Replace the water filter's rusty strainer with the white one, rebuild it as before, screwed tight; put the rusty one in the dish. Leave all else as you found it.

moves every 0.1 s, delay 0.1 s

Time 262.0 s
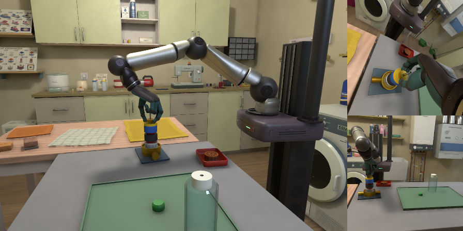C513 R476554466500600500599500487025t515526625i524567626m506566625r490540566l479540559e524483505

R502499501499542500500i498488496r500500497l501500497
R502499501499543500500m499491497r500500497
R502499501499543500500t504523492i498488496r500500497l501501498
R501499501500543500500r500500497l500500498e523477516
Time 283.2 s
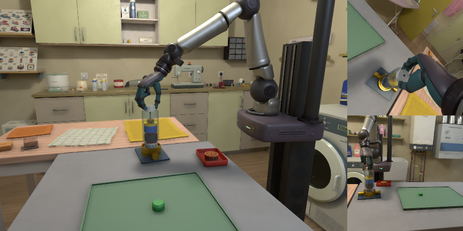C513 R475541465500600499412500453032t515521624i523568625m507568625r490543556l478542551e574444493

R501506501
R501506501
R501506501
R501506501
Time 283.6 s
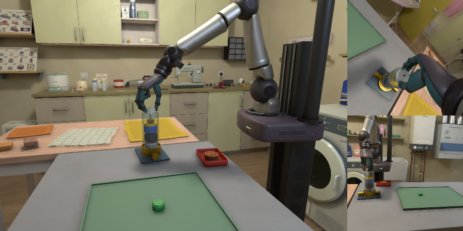C513 R475543465500600499412500453032t515521624i523568625m507568625r490543556l478542551e572445493

R501506501
R501505501
R501505501
R501505501
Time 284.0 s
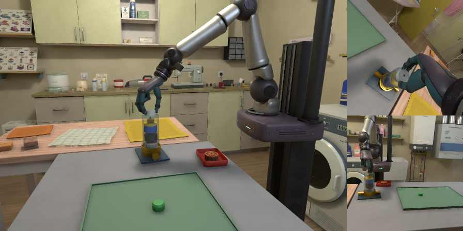C513 R475546465500600499412500453032t515521624i523568625m507568625r490543556l478542551e571445493

R501506501
R501506501
R501505500
hold
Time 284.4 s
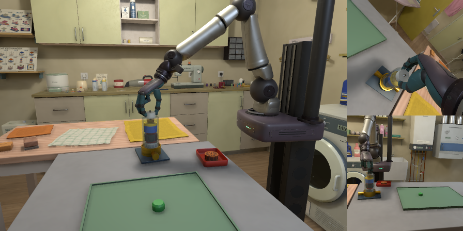C513 R475548465500600499412500453032t515521624i523568625m507568625r490543556l478542551e570446493

hold
R501501501
R501499501
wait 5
Rt500509499i500496499m500496499
Rt499500500i500499500m500499500
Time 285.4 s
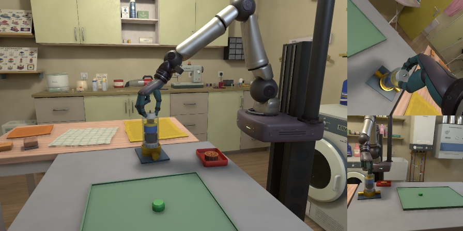C513 R475548465500600499412500453032t515521624i523568625m507568625r490543556l478542551e570446493

Rt500498500i500502500m500502500
Rt500496500i499505500m500504500
Rt500491500i500513500m500513500r500499502l500499501
Rt500490500i500512500m500513500r500497503l500500503
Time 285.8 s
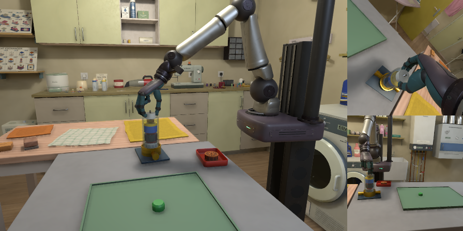C513 R475548465500600499412500453037t515518624i523570625m507570626r490543556l478542551e570446493

Rt500496500m500509500r500498506l500499503
Rr500499504l501498506
hold
Rm500499500r500501504l500500503
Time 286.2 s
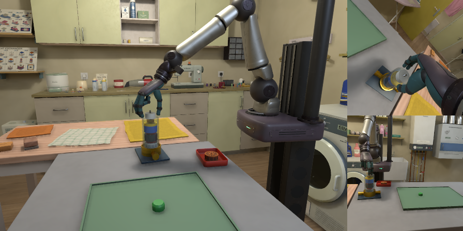C513 R475548465500600499412500453056t515511624i523581625m507582626r490540561l478540555e570446493

Rl500500502
hold
R501496500r500500502
R501491500l501500501
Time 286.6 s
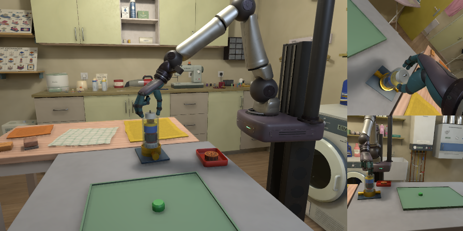C513 R475548465500600499412500453055t515512624i523581625m507581626r490541565l478539559e570446493

R501483501r500499501
R501474501
R502468492500498500500
R504465475500494500500
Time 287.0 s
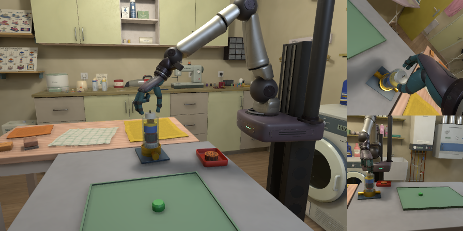C513 R475544465500600499412500453055t515512624i523581625m507581626r490540566l479539560e572445493

R508474457500491500500
R509489443500489500500
R511507435500488500500
R511519433500488500500
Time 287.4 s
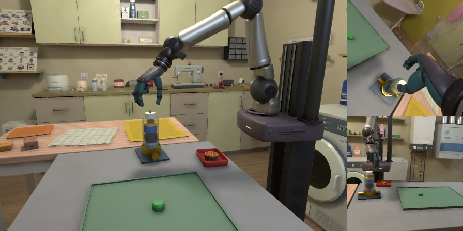C513 R477535454500600499416500446055t515512624i523581625m507581626r490540566l479539560e575444491

R511525433500488500500
R512529434500488500500
R511531435500488500500
R512533436500488500500
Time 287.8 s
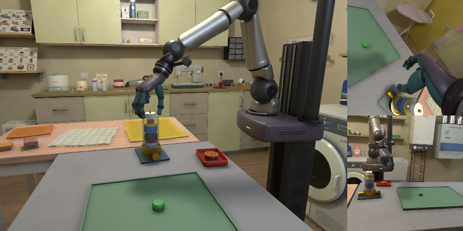C513 R480542432500600500424500435055t515512624i523581625m507581626r490540566l479539560e568447485

R511534437500488500500
R511536438500488500500
R511537438499488500500
R511538439499488501500
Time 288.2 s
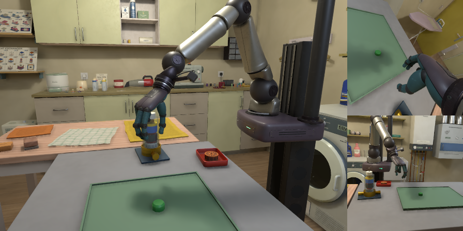C513 R484554411501600501434501425055t515512624i523582625m507581626r490540566l479539560e559452476

R510539440499488501500
R510539441499488501500
R510538446500489500500
R508535453500490500500
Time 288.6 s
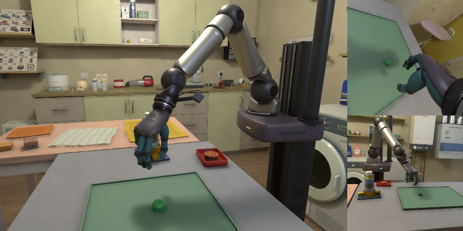C513 R487567391500600501445501417055t515512624i523582625m507581626r490540566l479539560e549462465

R507529463499492500500
R505522474
R504514484499497501500
hold
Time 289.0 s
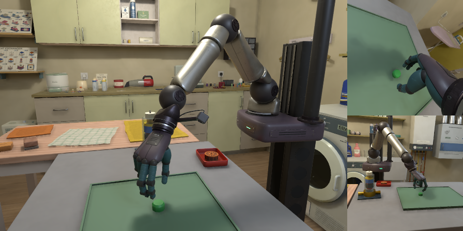C513 R489577377501600500453501412055t515512624i523582625m507581626r490540566l479539560e544471457

hold
hold
hold
R501505500t501502500i500499500m500498499
R501510499t501508500i500496500m499495499r500500499l500500499
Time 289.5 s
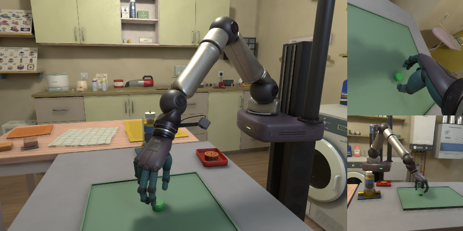C513 R489579375500600500454500411055t515512624i523582625m507581626r490540566l479539560e543473455

R501515499t500503500i500499500m500498500r500501500l500499500
R501517500t500509499i500495500m500496500r500500498l500500499
R501515501t500502500i500498500m500499500r500500501l500500501
R501512501t500509499i500495500m500495499r500500499l500500499
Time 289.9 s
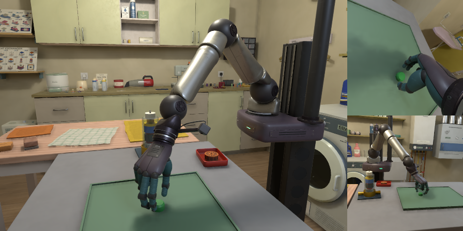C513 R489583374500600500454500411046t515517624i523579625m506578625r490541565l479539559e541476454

R501507501t500497500i501500500m500501500r500500501l500500501
Rt500496500i500501500
hold
hold
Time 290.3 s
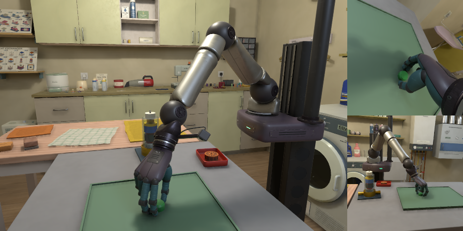C513 R489587374500600500454500411042t515519624i524576625m506576625r490540566l478539560e540477454

hold
Rt500505500i500495500m500495500
hold
hold
Rt500504500i500495500m500495500
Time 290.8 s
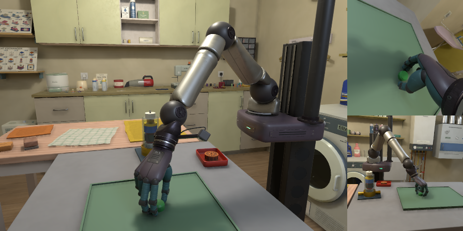C513 R489587374500600500454500411039t515520624i524574625m506574625r490540566l478539560e540477454

Ri500495500
Rt500503500i500495500m500495500
Rt500503500i500495500m500495500
Rt500504500i500495500m500495500
